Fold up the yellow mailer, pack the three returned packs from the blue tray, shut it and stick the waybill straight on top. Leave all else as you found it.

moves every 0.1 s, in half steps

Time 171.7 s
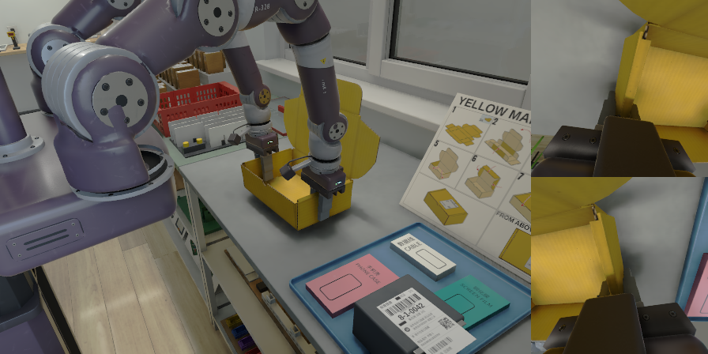C528 R526627434495600508555510417017e508506410 L494628482505600492554490416017e464508472

hold
L500498502497500497507
hold
R500498498504500501507
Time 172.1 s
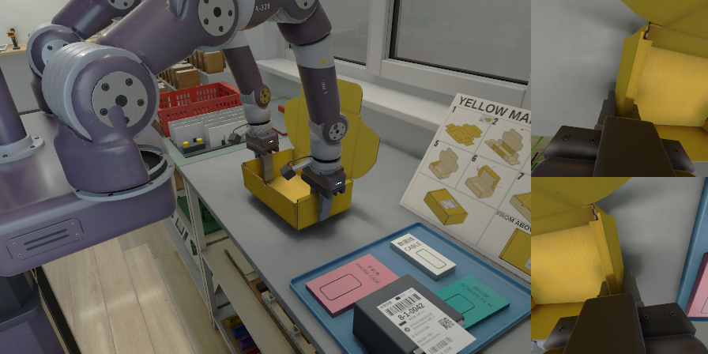C528 R526627434495599509554510417017e508506410 L494628482506599491553489416018e463508473

hold
hold
R501504496 L496504499
R500512498 L496512499
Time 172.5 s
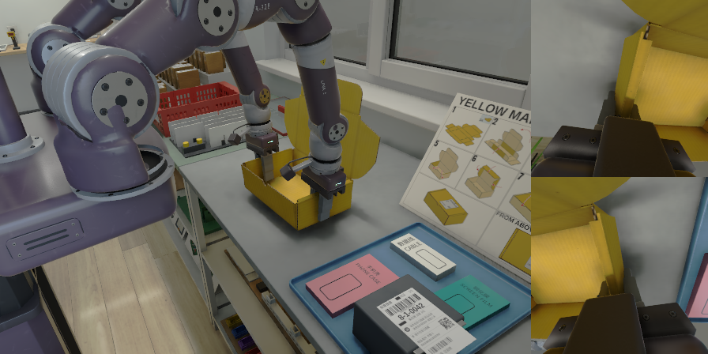C528 R526627434495599509554511417018e508507410 L494628482506599491553489416018e464508472

hold
R500500498
L498498501
hold
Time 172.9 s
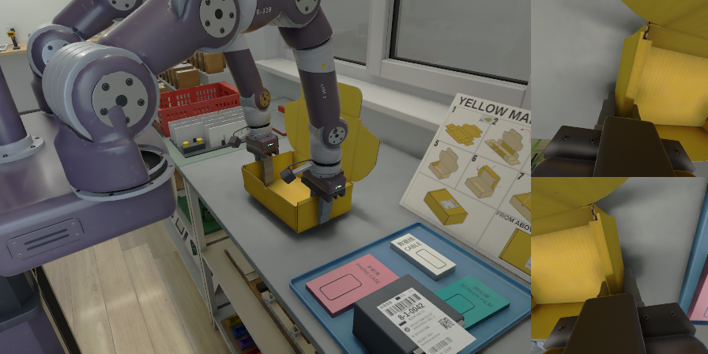C528 R526629434495599509554511417018e508508410 L494630482506599491553489416018e464509473

R500500498500498500492 L497500503500500500492
R501510494491498496500 L495510505509500506500
R504520493482500489500 L492520508517500513500
R504522493482500489500 L494522507518500511500
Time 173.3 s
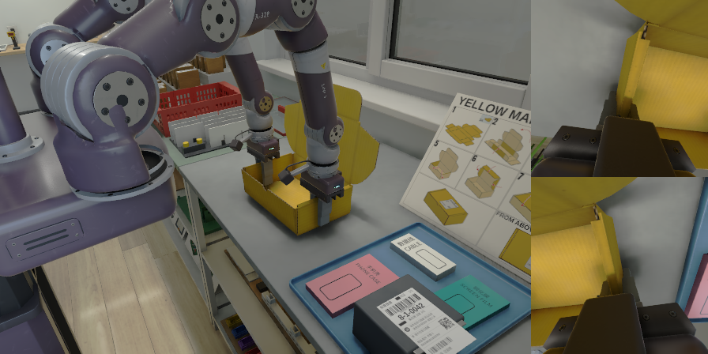C528 R527631434499600501555501416014e507510413 L493632483500600499554499416014e466511470

R501516494486498490494 L497516503515500508494
R500512494491498494500 L498512501509500504500
R499512496 L498512500
R499514496496500499500 L498514500
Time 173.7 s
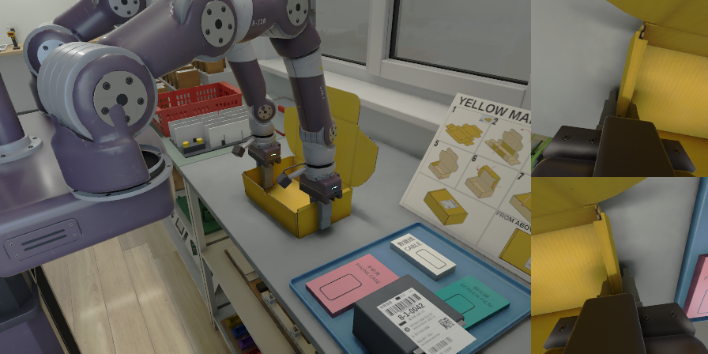C528 R527633433503600496555495417014e506513415 L493634484498600504554505416015e468514469

R499516496
L498516500
L498514500
R499510496 L498508500
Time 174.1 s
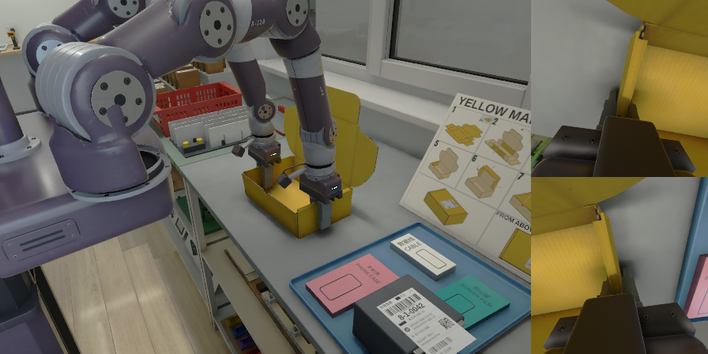C528 R527633433503600496555495416014e506513415 L493634484498600504554505416014e468514469

R499504496 L498504500
L498502500
hold
hold
R498498500500500500500
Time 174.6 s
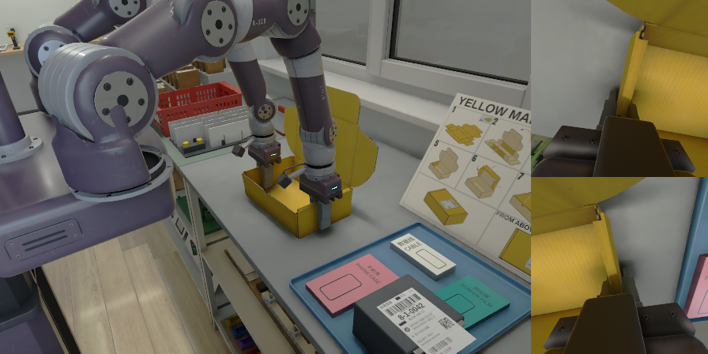C528 R527633433504600496555495416014e506513415 L493634484498600504554505416015e468513469

hold
R500498498
L496502499
R500498498497500497510 L496502499503500503507
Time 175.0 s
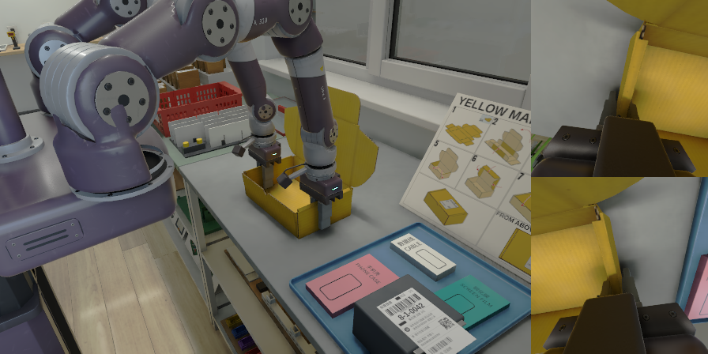C528 R527633433503600498554497416014e506512414 L493634484498600504554505416015e468513469

hold
hold
hold
R499490498498500500500
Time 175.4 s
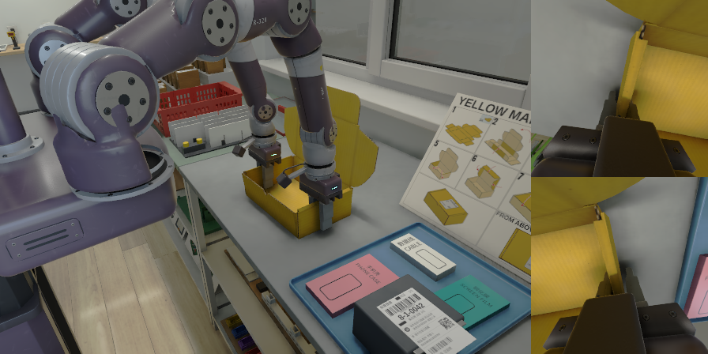C528 R527633433504600496554495416024e505512415 L493634484497600505554506416015e468513468

R499472496496498499500
R499454496498498500500
R497444497
R498450500501500502500
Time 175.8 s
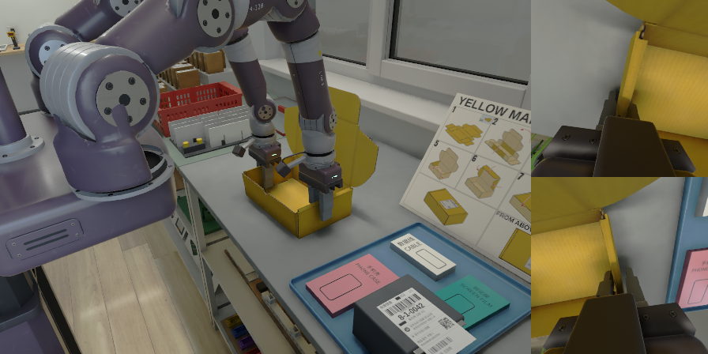C528 R527626433504600495555494417024e504505414 L493634484497600505554506416015e468513468

R498474500
R499492498
hold
hold
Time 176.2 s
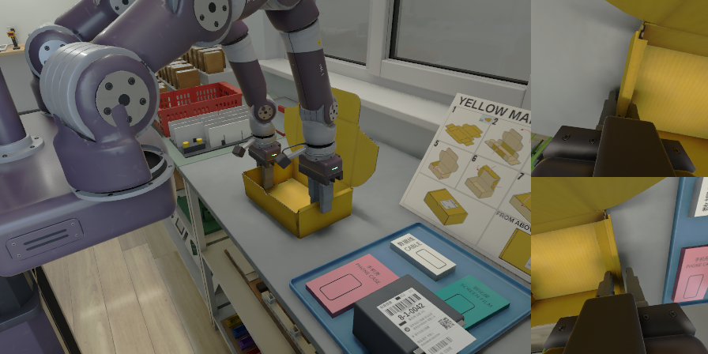C528 R527621433503600496555495417024e504502413 L493634484497600505554506416015e468513468

R500500498498500500497 L496502499501500502510
L496502499501500502509
R499500498500500500497 L498500500
hold
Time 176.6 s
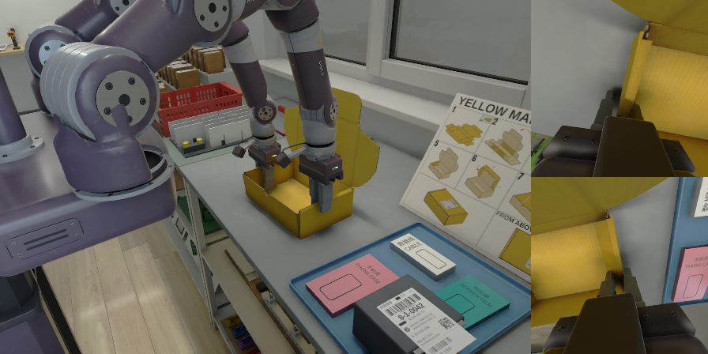C528 R527621433503600496555495417019e504502413 L493635484496600505554507416025e468514468

R499500496500500500497
hold
R499500498500500500497
hold
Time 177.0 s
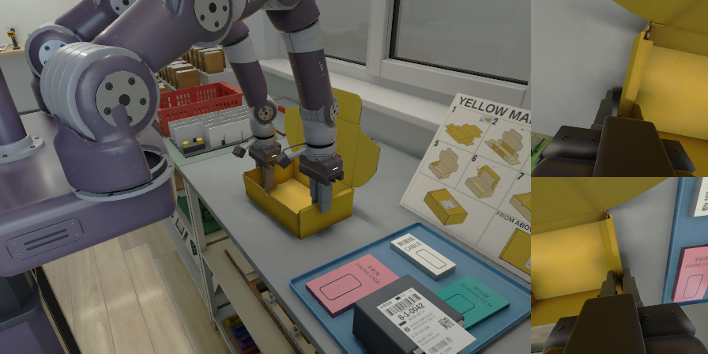C528 R527622433503600496555495417016e504502413 L493635484496600506554507416025e468514468

R498498500500500498497
hold
R500498498498500500497
hold
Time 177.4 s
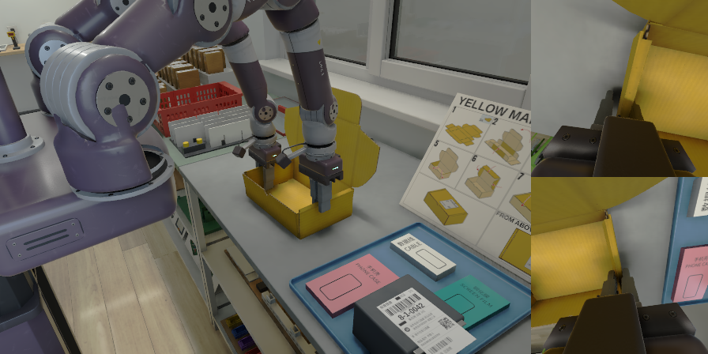C528 R527621433503600496555495417013e504502413 L493635484496600506554507416025e468514468

R499500498500500500497
hold
R498498500500500500497
hold
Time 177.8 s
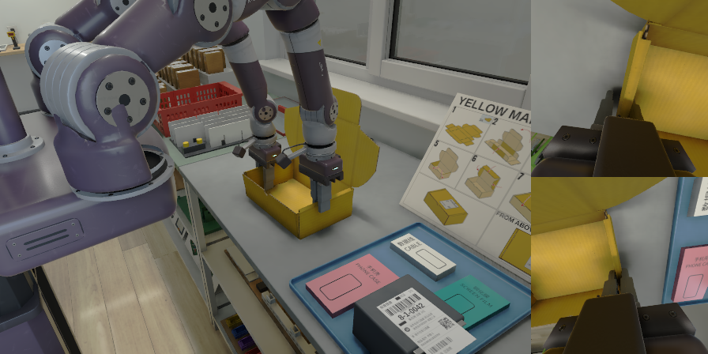C528 R527622433503600496555495417010e504502413 L493634484496600506554507416025e468514468

L498490500
L498468500
L499448498499500498500
L499440498
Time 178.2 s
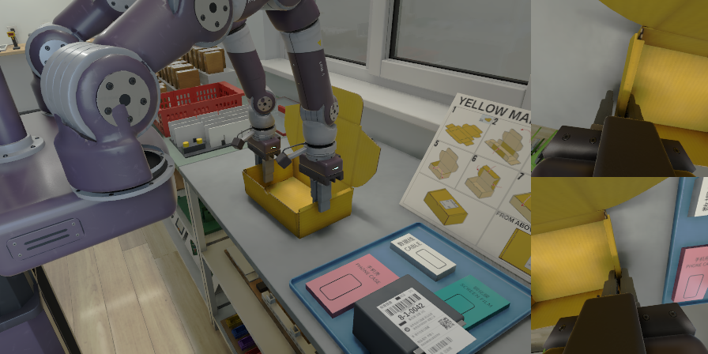C528 R527622433502600496555495417010e504502413 L493627484497600505554506416025e467508468

L498450500498500500500
L498472500
hold
hold
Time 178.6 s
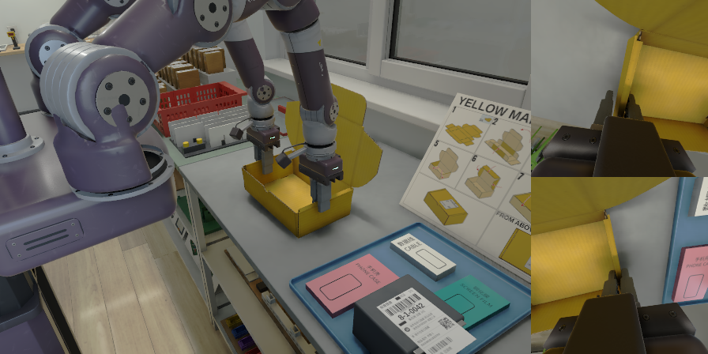C528 R527622433502600496555495417010e504502413 L493622484497600504554505416025e465503467

hold
hold
L498498500500500500497
hold
L498498500500500500497
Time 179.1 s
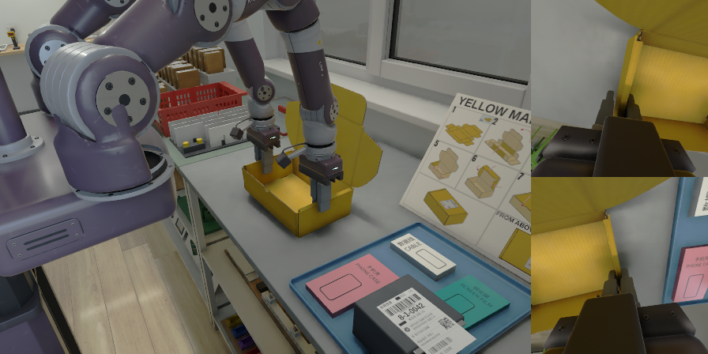C528 R527622433502600496555495417010e504502413 L493622484497600504554505416022e465503467

hold
L498498500502500500497
hold
L498498500500500500497
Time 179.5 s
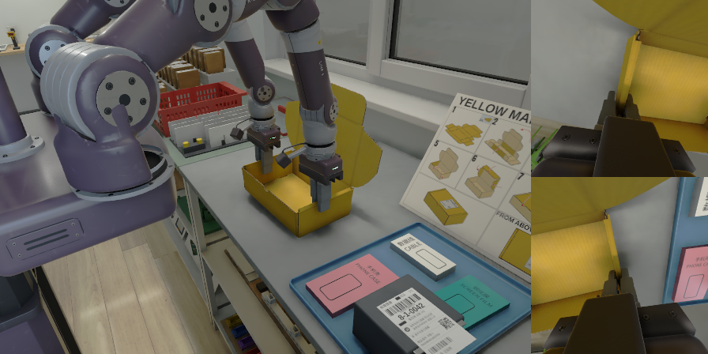C528 R527622433502600496555495417010e504502413 L493622484497600505554505416018e465503467

hold
L498498501500500500497
hold
L496496501500500500497
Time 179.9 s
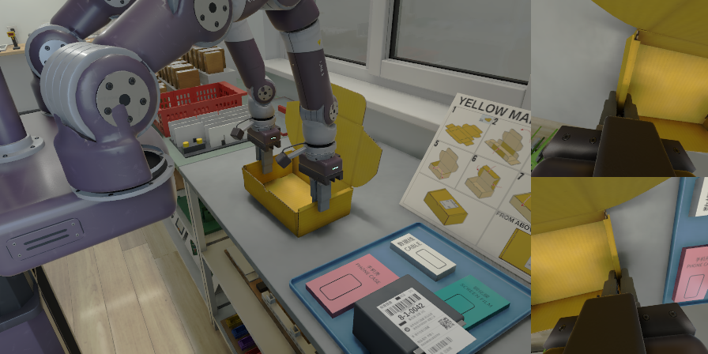C528 R527621433502600496555496416010e504502413 L493622484497600504554505416015e465503467

hold
L496498501500500500497
hold
R501504494 L498502501
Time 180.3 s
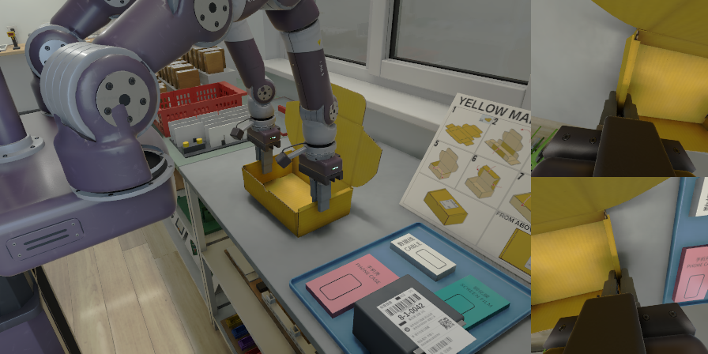C528 R527621433502600496555496417010e504502413 L493622484497600504554505416014e465503467

R501514494 L498512501
R499520496500500500500 L496518501
R499526496503500503500 L498518500495502497500
R497528495509500506500 L501516496489502493497
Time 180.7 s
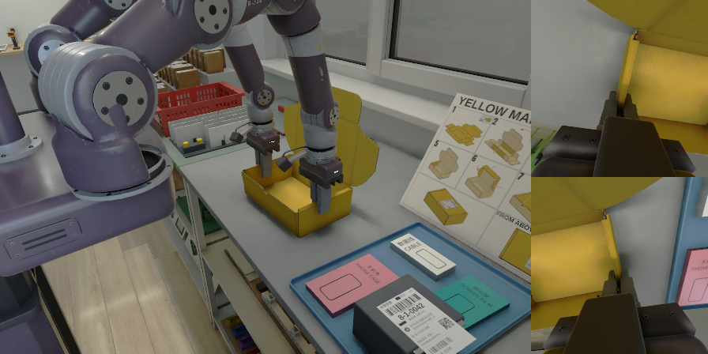C528 R527624434501600500555499417011e505504413 L493626484499600501554501416014e466506469

R497524495512500509500 L501512496486500490500
R497526495512500509500 L503508497486500490500
R497526495512500509507 L503506497487500493500
R497526495510500509500 L503504497489500493500
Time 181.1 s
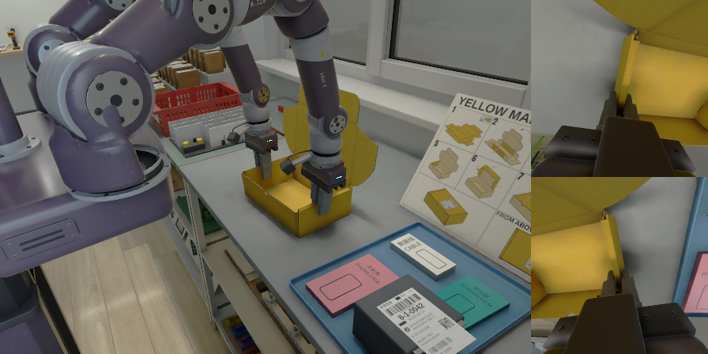C528 R526624434495599510555511417015e508504409 L493627483506600492554490416015e464507473

R499524496505502505507
R500518494501500502507
L500504498498500500507
hold
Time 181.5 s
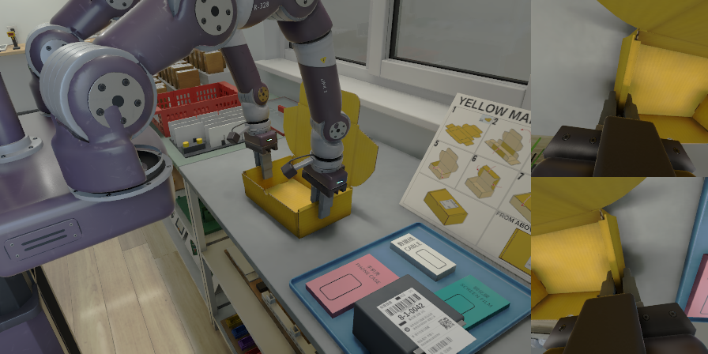C528 R527626435494599511555512417016e509506409 L493627483507599490554488417016e463507473

hold
hold
R498516493 L500512500
R498522493 L500518500
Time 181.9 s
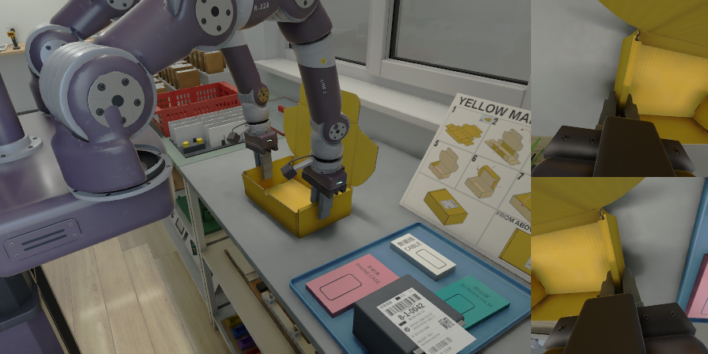C528 R526626434494599511555512417016e509506409 L493627483507599490554488417016e463508473

R500520494 L498516500
L498512500
R501510494500500500507
hold
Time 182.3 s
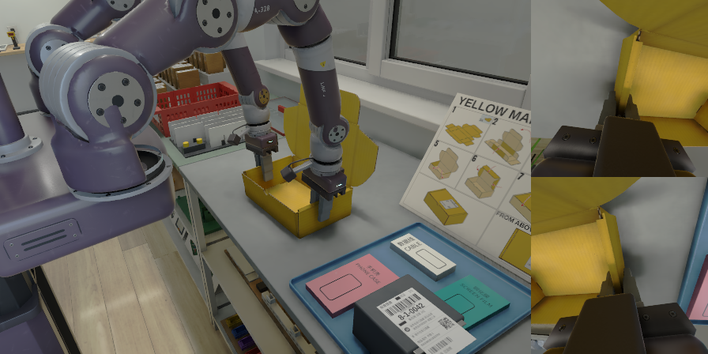C528 R526628434494599510555512417017e509507409 L494628483507599490554488417016e464509473

hold
R500508494500500502500
hold
hold
R500502494489500493490 L496506501510500509490
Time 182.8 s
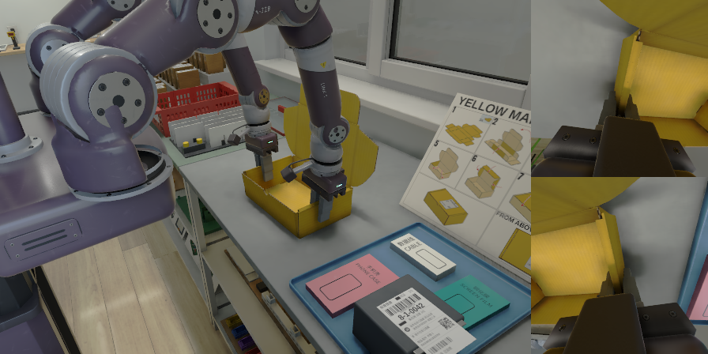C528 R526628434494599510555512417017e509508409 L494628483507599490554488417016e464509473

R501498494478500488516 L496504501519500513500
R501496494486500490500 L496502501514500510493
L499502498503500503493
L499502498500502500493
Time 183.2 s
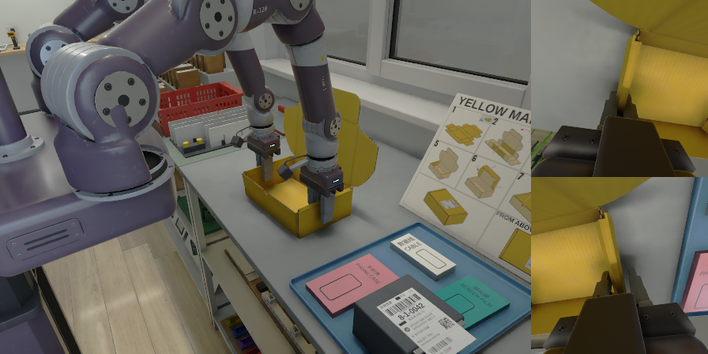C528 R527628434500600500555500416033e506507413 L493629483500600500554500416013e466508470

R500494500 L499502498500500500493
R500470500 L499502498500500500500
R500448500498500500500
R499460498
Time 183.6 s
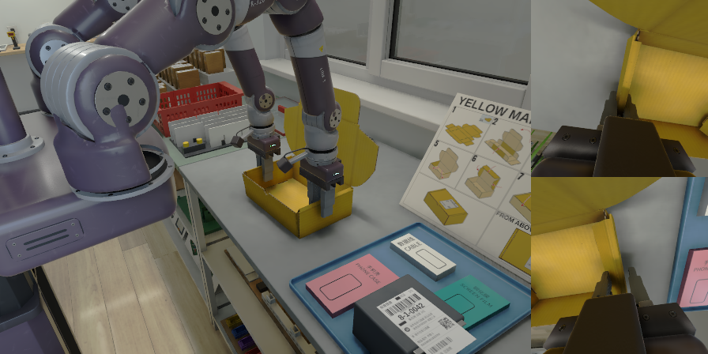C528 R527622434500600500555500416033e505502412 L493629483500600500554500416013e466508470

R499484498
hold
hold
R499506498 L498500500
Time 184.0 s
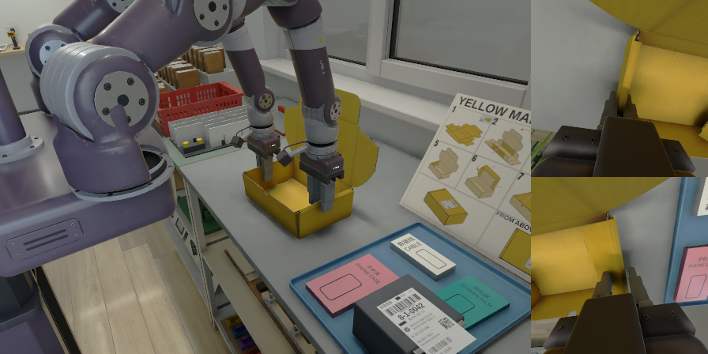C528 R527620434500600500555500416033e504500411 L493629483500600500554500416013e466508470

R501510496497500497467 L498498500
R501510496
hold
hold
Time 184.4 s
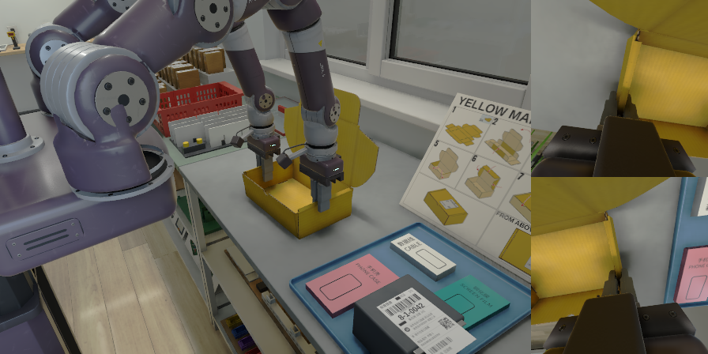C528 R527622433501600499555498416009e504502412 L493629483500600500554500416013e466508470

hold
hold
L498498500500500500510
L498498500500500500505
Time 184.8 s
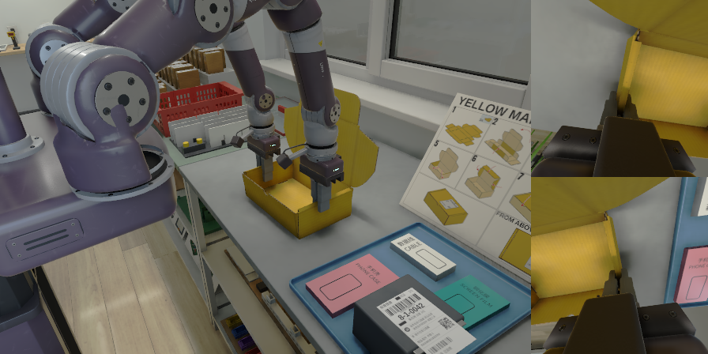C528 R527622433501600499555498416009e504502412 L493629483500600500554500416013e466508470

hold
hold
L498494500
L498474500502500500500
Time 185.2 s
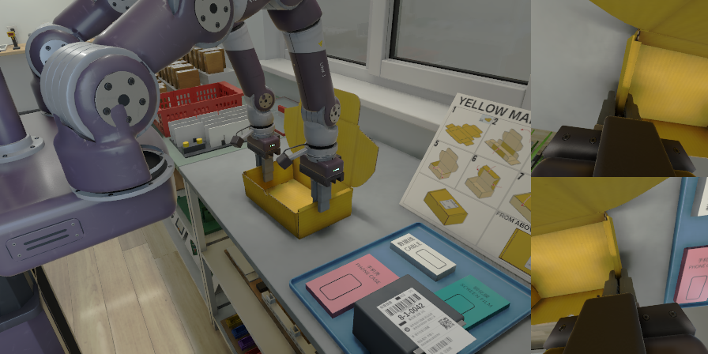C528 R527622433501600499555498416008e504502412 L493628483500600500554500416019e466508470

L498458500504500501500
L498466500
hold
hold
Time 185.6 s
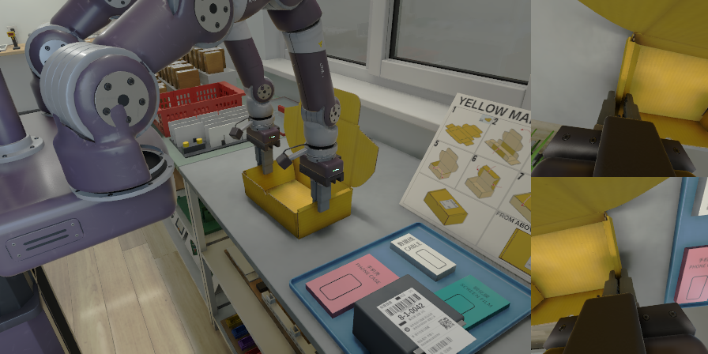C528 R527622433501600499555499416008e504502412 L493622483500600501554501416019e465502468

hold
hold
L498498500502500500481
hold
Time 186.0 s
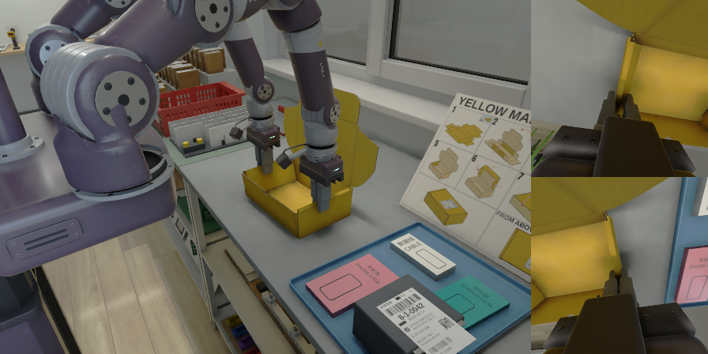C528 R527622433501600499555498416008e504502412 L493622483500600501554501416015e465502468

hold
hold
hold
hold
R499502498500498500506 L498502500500500502506
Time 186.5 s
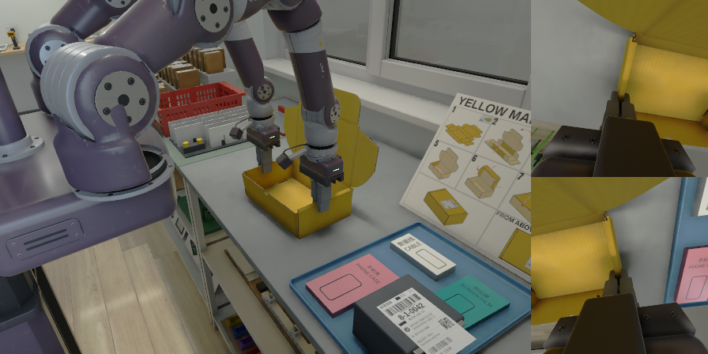C528 R527622433501600499555498416008e504502412 L493622483500600501554501416008e465502468

R499508498 L498506500
R499512498 L498510500
R499518498 L498516500
R499524498 L498522500500500500500
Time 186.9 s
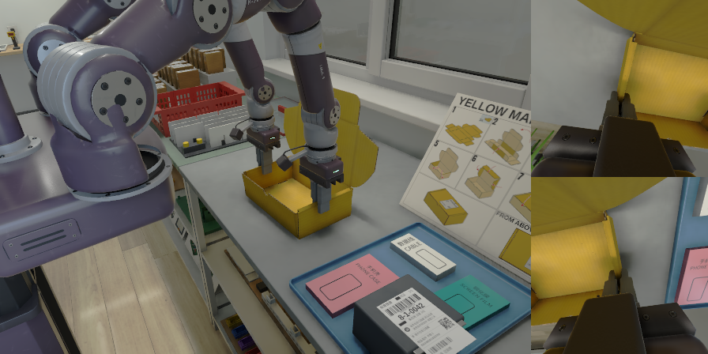C528 R527622433501600500555499416009e505503412 L493623483499600501554501416009e465504469

R499524498500500502500 L498524500
R499522498500500502506 L498524500498500500506
R499524498 L498524500
L498524500
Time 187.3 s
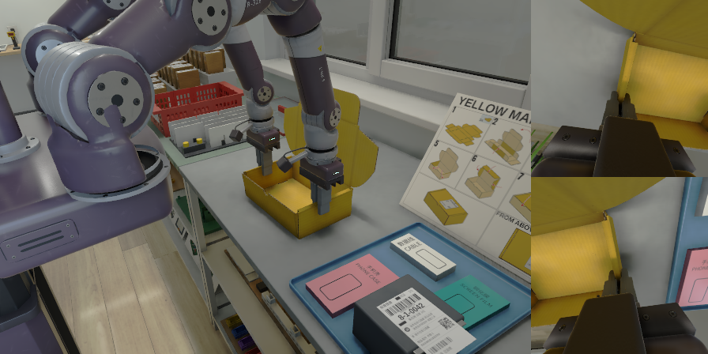C528 R527623433501600500555500416009e505504412 L493624483501600501554500416009e466505469

R499524498
hold
hold
hold
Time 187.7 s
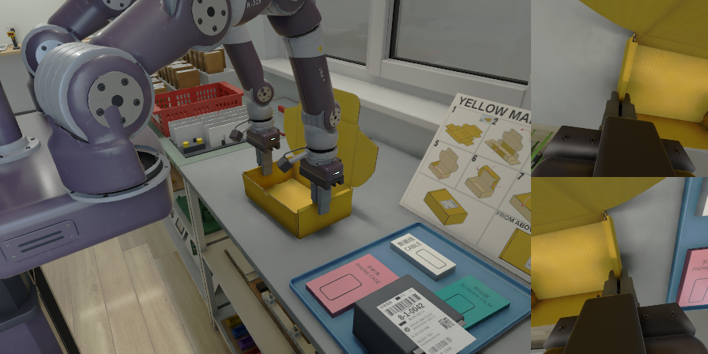C528 R527623433501600500555500416009e505504412 L493624483501600501554500416009e466505469

hold
hold
hold
hold
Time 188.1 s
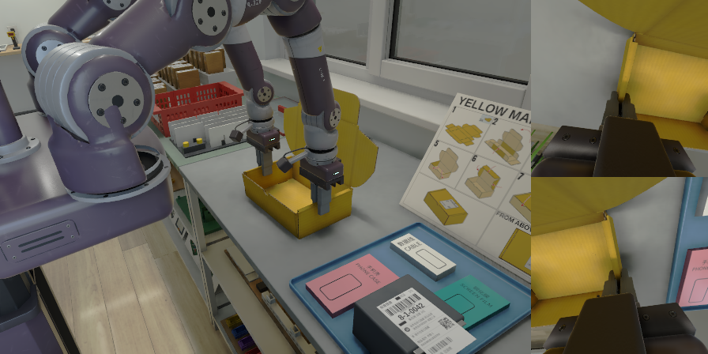C528 R527623433501600500555500416009e505504412 L493624483500600501554500416009e466505469

hold
hold
hold
hold
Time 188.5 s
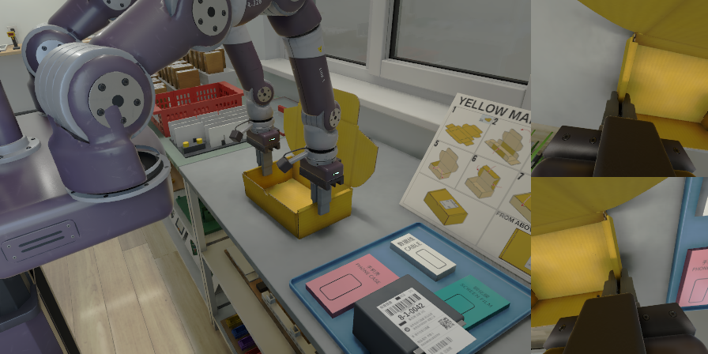C528 R527624433501600500555499416010e505504412 L493624483500600501554500416010e466505469

hold
hold
hold
R498522500505500505500 L498522500494500499500
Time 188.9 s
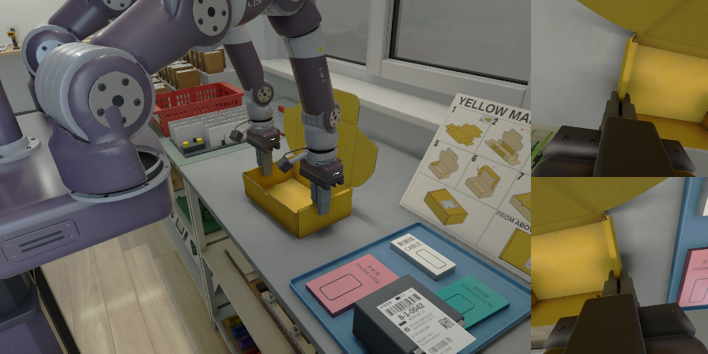C528 R527624433501600500555500416010e505504412 L493624483501600500554500416010e466505469

R498524500510500509500 L499522498489500495500
R498524500512500509500 L499524498487500493500
R498524500510500509500 L499524498487500493500
R498524500507500506506 L499524498491500496506
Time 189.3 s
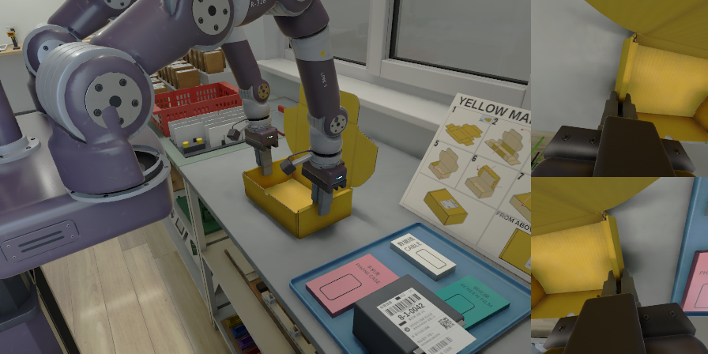C528 R527624434496600509555510417012e508504409 L494624483506600492554490416012e464505472

hold
hold
hold
L496522499498500501506
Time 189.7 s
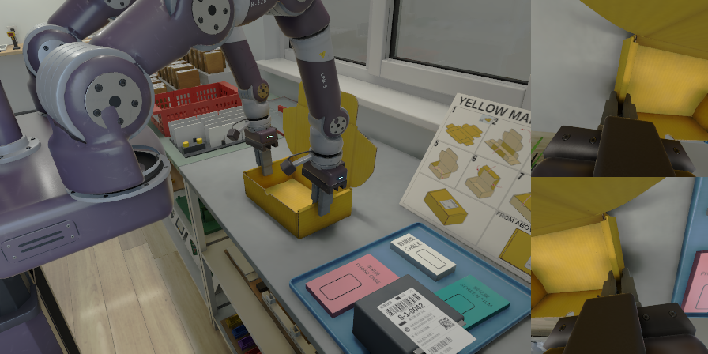C528 R527624434496599509555510417012e508504409 L494624483507599492554490416012e463505473

hold
hold
R499520496489500495490 L496510499500500502510
R501518494482500491500 L496498499500500502520
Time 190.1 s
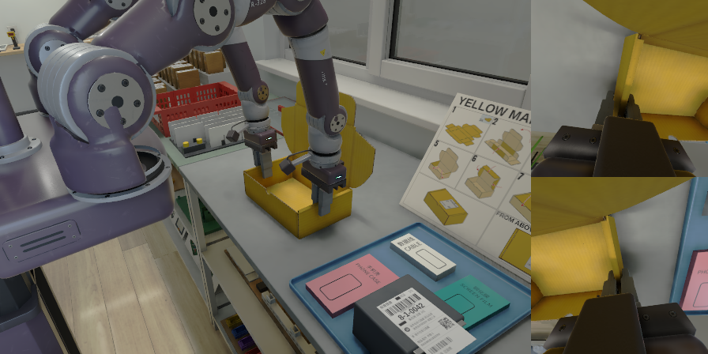C528 R527624433498600504555505416011e507504410 L493625483506599491554490416032e463506473

R499516496487498493500 L504486501
R501518496495498497500 L500484498
L503456497
L506424501497502495497
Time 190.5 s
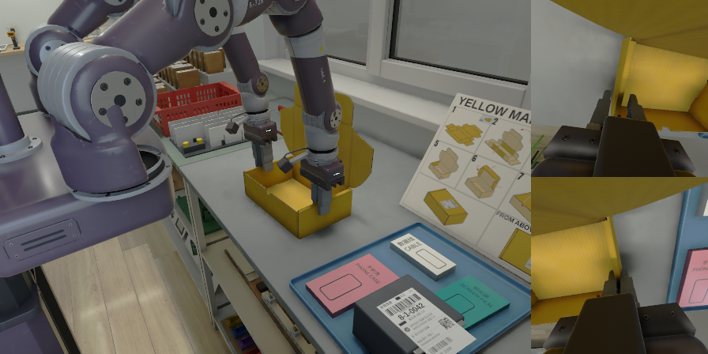C528 R527624433500600500555500416010e506504412 L493620483506599491554490416032e462501472

L506426532493506486500
L508448568487510478486
L508470591484512473500
L511482597484512471490
